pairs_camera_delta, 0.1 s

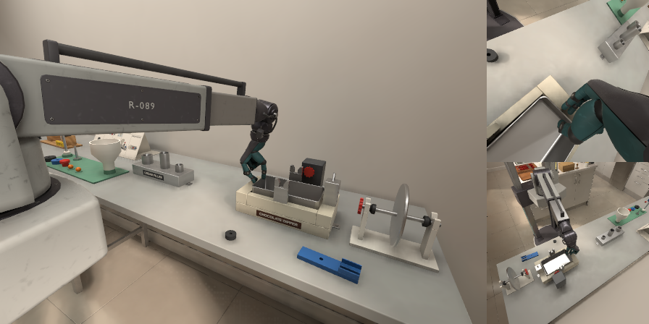R 55 54 824, 42 89 16, -84 31 44, 21, tips 16 31 121, 23 67 123, 6 66 122, -8 30 74, -17 30 65. Base. Camera 416, 3 -95 -31

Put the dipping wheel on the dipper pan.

position x=+0 y=-7 z=-3 grip=-1 thumb thumb_x=+0 thumb_y=-1 thumb_z=+0 index index_x=+0 index_y=-2 index_z=-1 middle middle_x=+0 middle_y=-1 middle_z=+1 ring ring_x=+0 ring_y=+1 ring_z=+3 little little_x=-1 little_y=+2 little_z=+4 | base forward=+0 left=+0 turn_left=+0.0
